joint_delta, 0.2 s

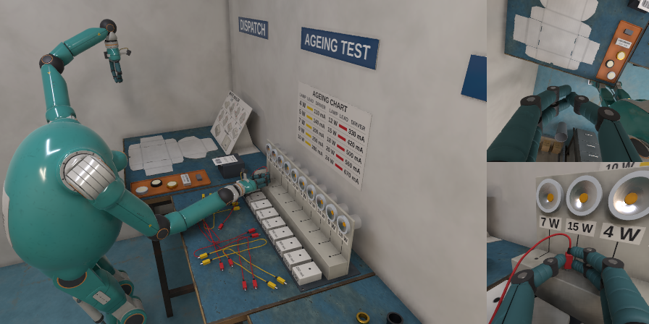R joints 42 -2 8 70 32 -7 46, 732 -136 85, 99 17 0, 17 -97 15, 6, tips 0 -11 145, 12 12 146, -12 12 147. L joints 21 131 8 75 -52 112 -91, 329 511 467, 0 0 -100, 0 -100 0, 0, tips 0 6 145, 12 -3 146, -12 -3 146. Torso joints 461. Base. Camera -40 -1202 824, 47 76 -45, 84 -54 -3

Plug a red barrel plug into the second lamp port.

R500510487481510516504494t500507497i500493497m500493497 L496502502497501499498501t500498499i500501499m500501499 B500500500
